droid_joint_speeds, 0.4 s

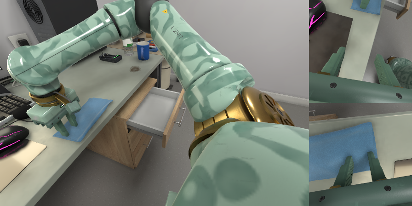R joints -32 139 53 106 129 -80 70, 600 -225 755, 8 0 -100, -14 99 -1, 30. L joints 114 27 -74 105 -108 82 -29, 566 -31 836, 6 -58 -81, -99 -11 0, 60. Torso joints 59. Camera 246 -78 1091, 29 -70 -65, -93 -38 0

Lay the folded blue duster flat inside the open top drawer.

[-0.01, 0.00, 0.00, 0.00, 0.00, 0.01, -0.01, 0.82, 0.00, 0.00, 0.00, 0.00, 0.00, 0.00, 0.00, 0.46, -0.001]
